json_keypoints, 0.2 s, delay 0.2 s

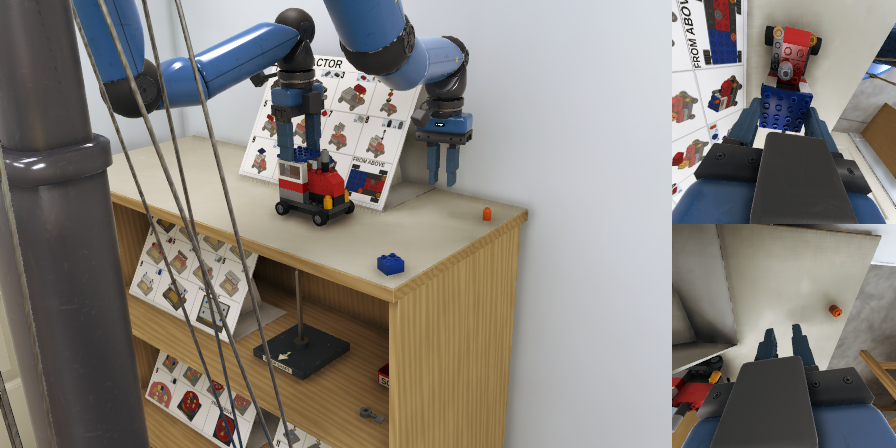R 601 -76 72, 0 0 -100, 26 -97 0, 24. L 448 148 124, 0 0 -100, -100 -1 0, 63. Base. Camera -445 -737 458, 69 62 -36, 66 -75 -3
{"right": {"points": [600.6, -75.9, 191.7, 595.0, -54.6, 71.7, 606.3, -97.4, 71.7]}, "left": {"points": [447.6, 147.7, 243.9, 406.6, 147.3, 123.8, 489.2, 148.5, 124.0]}, "base": [0.0, 0.0, 0.000]}

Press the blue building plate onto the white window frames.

{"right": {"points": [601.5, -75.7, 191.2, 595.8, -54.3, 71.2, 607.1, -97.2, 71.2]}, "left": {"points": [447.6, 148.2, 222.3, 411.5, 148.0, 102.2, 484.2, 149.1, 102.4]}, "base": [0.1, 0.0, 0.000]}
